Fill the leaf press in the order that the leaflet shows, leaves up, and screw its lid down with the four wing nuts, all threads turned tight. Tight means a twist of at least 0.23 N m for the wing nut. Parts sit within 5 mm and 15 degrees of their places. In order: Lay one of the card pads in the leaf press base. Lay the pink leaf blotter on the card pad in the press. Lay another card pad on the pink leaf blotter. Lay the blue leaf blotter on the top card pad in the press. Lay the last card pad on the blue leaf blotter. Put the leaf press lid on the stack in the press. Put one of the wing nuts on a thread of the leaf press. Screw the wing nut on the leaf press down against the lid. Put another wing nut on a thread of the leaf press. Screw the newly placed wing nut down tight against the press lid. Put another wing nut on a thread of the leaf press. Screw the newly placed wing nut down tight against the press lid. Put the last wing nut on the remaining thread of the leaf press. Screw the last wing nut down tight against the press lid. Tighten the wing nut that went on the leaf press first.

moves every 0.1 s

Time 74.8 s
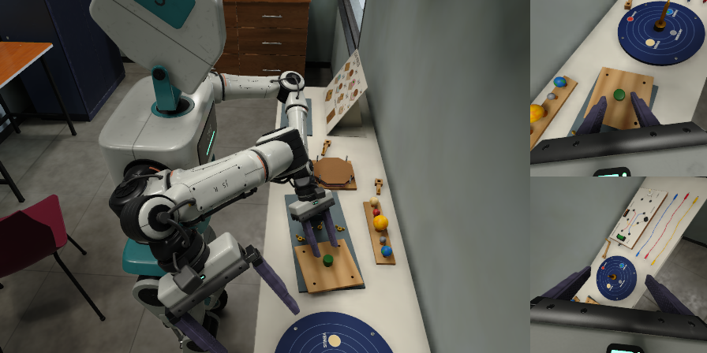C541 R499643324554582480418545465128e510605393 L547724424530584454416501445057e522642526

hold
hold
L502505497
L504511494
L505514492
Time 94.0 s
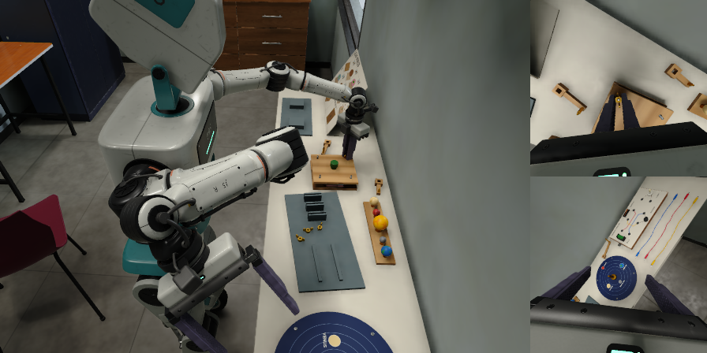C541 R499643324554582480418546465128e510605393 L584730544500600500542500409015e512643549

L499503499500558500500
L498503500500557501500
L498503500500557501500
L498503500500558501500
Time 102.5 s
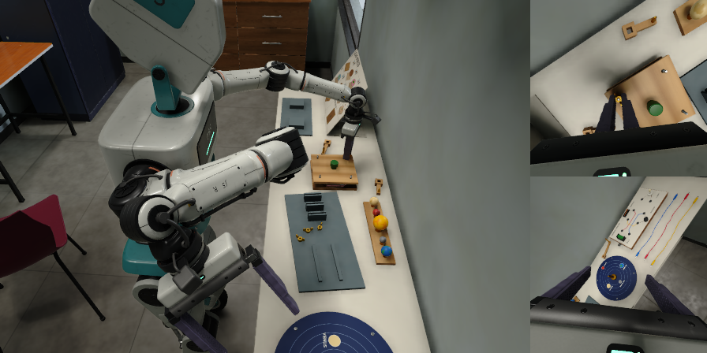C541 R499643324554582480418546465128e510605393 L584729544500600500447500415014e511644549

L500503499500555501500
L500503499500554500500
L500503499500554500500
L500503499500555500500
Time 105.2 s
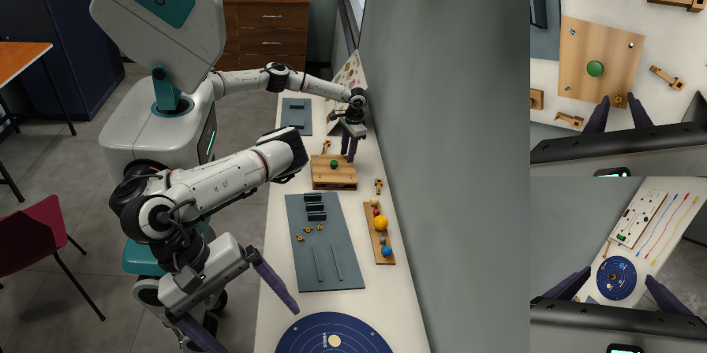C541 R500643324554582480418545465128e510605393 L584730544500600500460500592043e511644549

L501499500500444500500
L500499500500442500500
L500500500500443500500
L500500500500443500500
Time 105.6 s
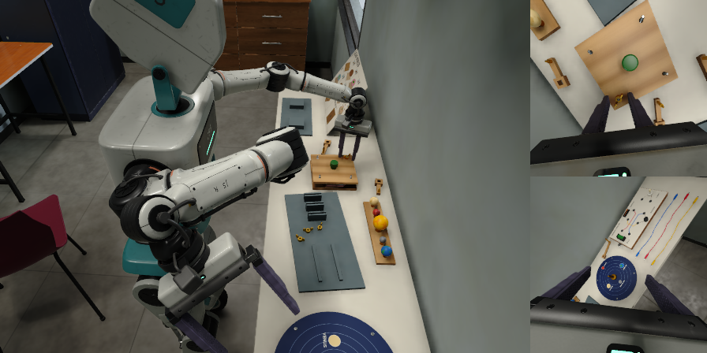C541 R500643324554582480418545465128e510605393 L584730544500600500408500540043e512644549

L500500499500442500500
L500500499500442500500
L500500500500442500500
L500500500500442500500
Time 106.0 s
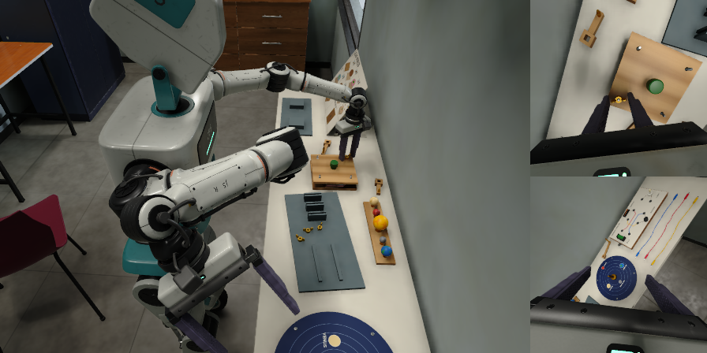C541 R499643324554582480418545465128e510605393 L584730543500600500416500445043e512644548

L500500500500443500500
L500500500500443500500
L500500501501442500500
L500500500501442500500
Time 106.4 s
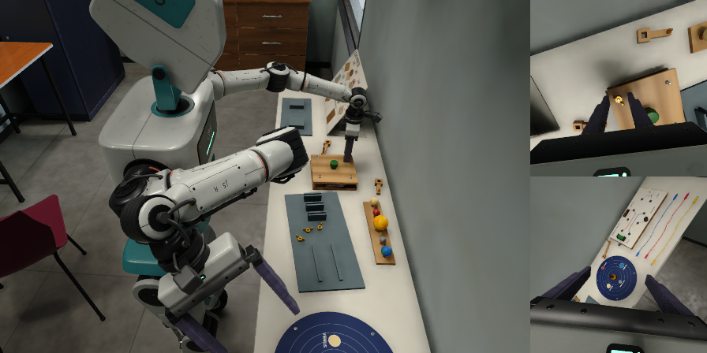C541 R499643324554582480418545465128e510605393 L584730544500600500489500401043e512644548

L500500500500442499500e501496502
L500500500500442499500
L500500500500442500500
L500500500500443500500
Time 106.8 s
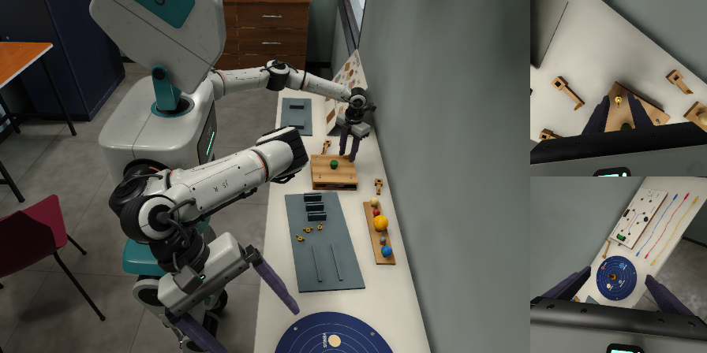C541 R499643324554582480418545465128e510605393 L584730544500600500570500428043e512643549

L500500500500443500500
L500500500500442500500
L500500500500442500500
L500500500500442500500
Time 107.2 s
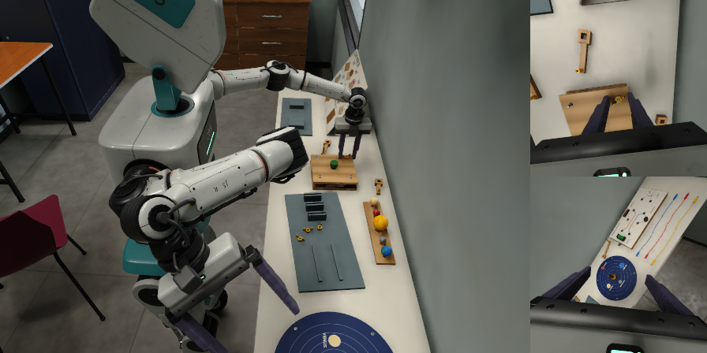C541 R499643324554582480418545465128e510605393 L584730544500600500600500508043e512643549

L500500500500442500500
L500500500500443500500
L500500500500448500500
L499500499500457500500
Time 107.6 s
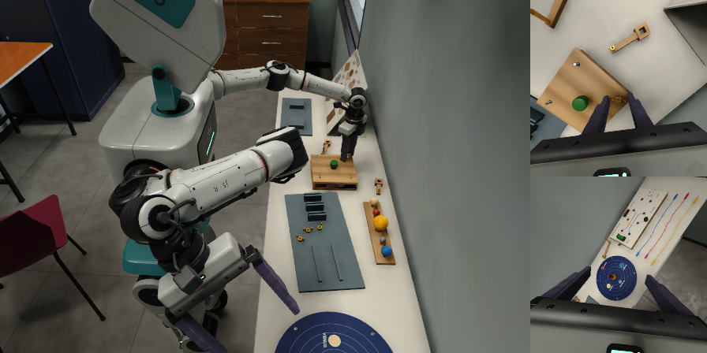C541 R499643324554582480418545465128e510605393 L584730544500600500560500580043e512643549

L499500499500471500500
L500500501500487500500
hold
hold
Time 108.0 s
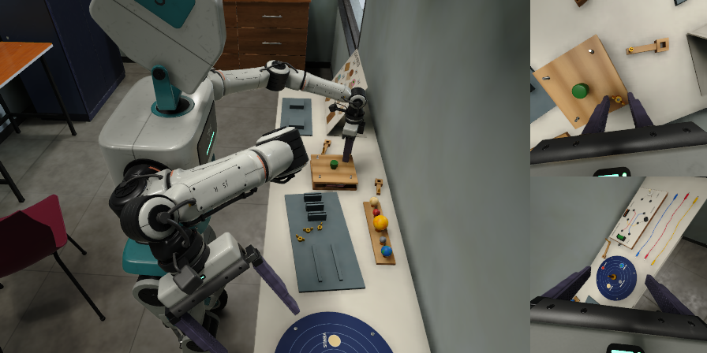C541 R500643324554582480418545465128e510605393 L584730544500600500537500593043e511643549

L500500499
L500500499500500500460
L500500500500500500460
L500500500500500500460
hold
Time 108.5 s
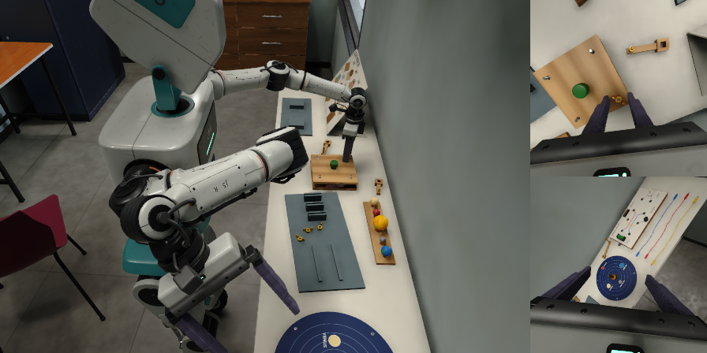C541 R499643324554582480418545465128e510605393 L584730543500600500537500593037e512643549

L500500500500500500463
hold
hold
hold
L500500500500508500500
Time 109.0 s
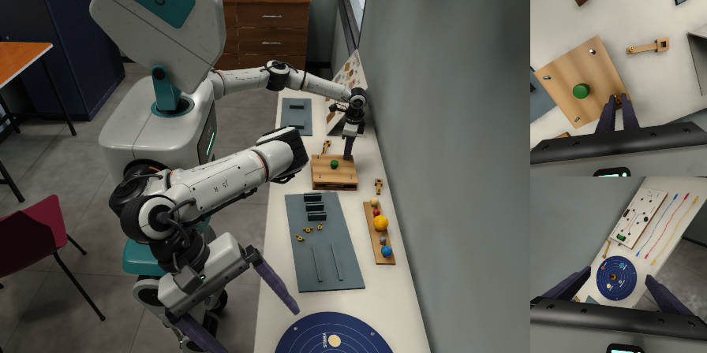C541 R499643324554582480418545465128e510605393 L584730543500600500537500593014e512643549

L500501500500522500500
L500502500500537500500
L500502500500549501500
L500502500500555501500
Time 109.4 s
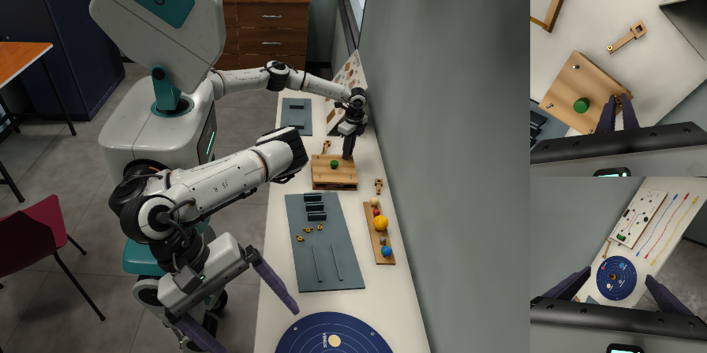C541 R499643324554582480418546465128e510605393 L584730544500600500578500562014e512643549

L500502500500557500500
L499502499500558500500
L499502499500558500500
L499502500500558500500
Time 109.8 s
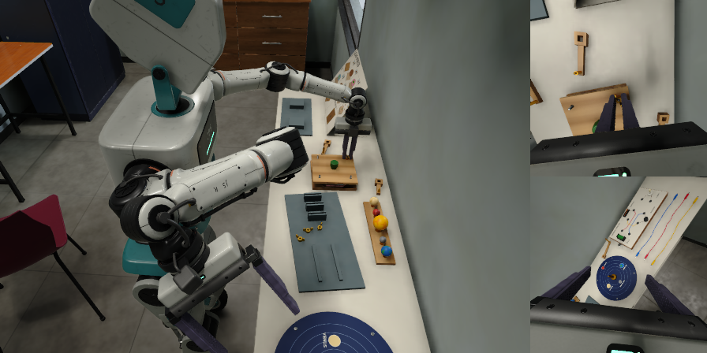C541 R499643324554582480418545465128e510605393 L584730543500600500598500480014e512644549

L499502500500558501500
L499502500500558501500
L499502500500558500500e500498501
L499502500500558500500
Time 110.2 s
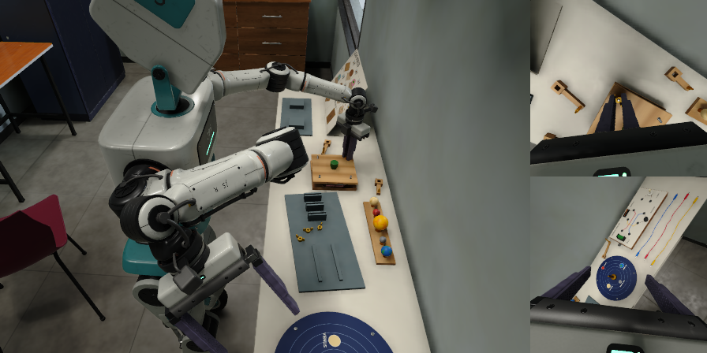C541 R499643324554582480418545465128e510605393 L585730543500600500547500412014e512644549

L498502500500558501500
L499502501500558501500
L499502501500558501500
L499502501500558500500
